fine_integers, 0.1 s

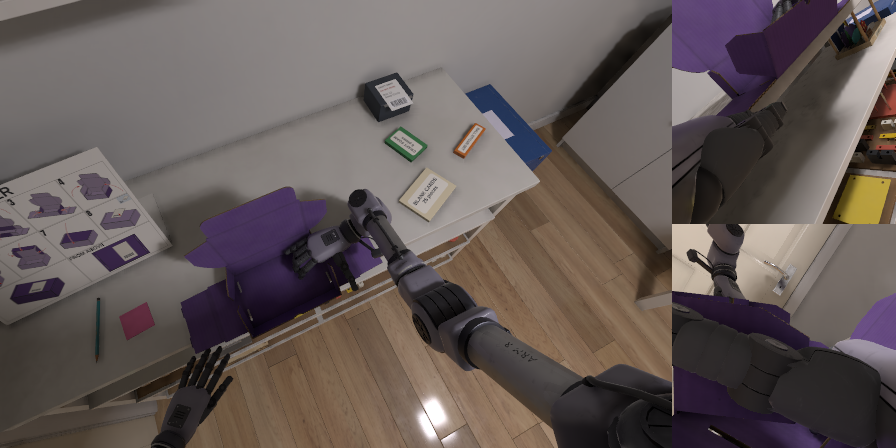R 472 -79 819, -8 46 -88, 3 89 46, 62, tips 122 7 46, 24 84 127, 5 84 124, -14 81 121, -41 108 100. L 304 260 765, 21 -17 -96, -75 61 -26, 29, tips 56 -104 74, 30 -143 97, 5 -153 102, -20 -145 97, -44 -122 85. Base. Camera 215 -26 1662, 38 -18 -91, -42 -91 0
47198,-7900,81909,-192,-29729,-7291,6182,12166,728,4555,2386,8440,12689,500,8379,12360,-1385,8129,12144,-4096,10757,9958,30424,26027,76504,-12943,27115,-3632,2892,5570,-10402,7399,3025,-14291,9745,500,-15298,10157,-2013,-14493,9727,-4421,-12171,8490,0,0,0

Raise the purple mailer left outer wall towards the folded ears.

46544,-7822,81062,-275,-29339,-7100,6030,12157,688,4626,2393,8421,12689,500,8225,12395,-1381,7984,12164,-4091,10934,9767,31806,26156,76803,-12926,27130,-3588,2855,5578,-10401,7396,3040,-14303,9731,500,-15301,10151,-2034,-14488,9731,-4406,-12177,8485,16,0,-1
